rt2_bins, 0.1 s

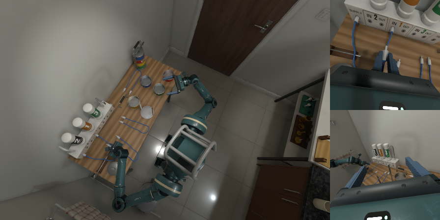R 344 -364 384, 76 65 -7, 65 -76 -1, 110. L 550 184 136, 71 3 -70, 3 -100 -1, 14. Base. Camera 182 92 1375, 9 -28 -95, -90 -44 5

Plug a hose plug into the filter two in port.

0 128 128 128 128 128 128 0 140 138 134 128 128 126 255 128 128 128
